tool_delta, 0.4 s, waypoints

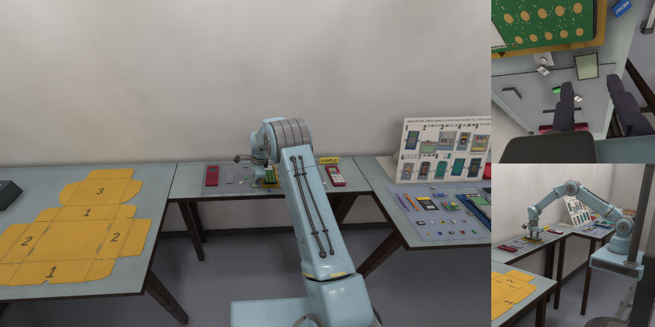R 46 684 657, -9 100 -1, 14 1 -99, 36. Camera 1535, 0 68 73, 100 0 0

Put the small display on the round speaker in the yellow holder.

R500501534501499505500
